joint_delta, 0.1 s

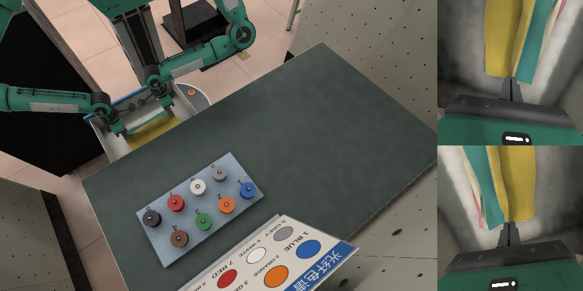R joints 18 62 -80 120 19 -60 -14, 289 -293 721, 17 1 -99, 99 0 17, 2. L joints 41 7 -107 99 29 -83 16, 288 -74 722, 16 0 -99, -99 0 -16, 2. Torso joints 746. Base. Camera 911 -200 1610, -36 22 -91, 56 83 -2

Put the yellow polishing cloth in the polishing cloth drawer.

R467499495496441515531501 L480493481496463496522501 B500500500
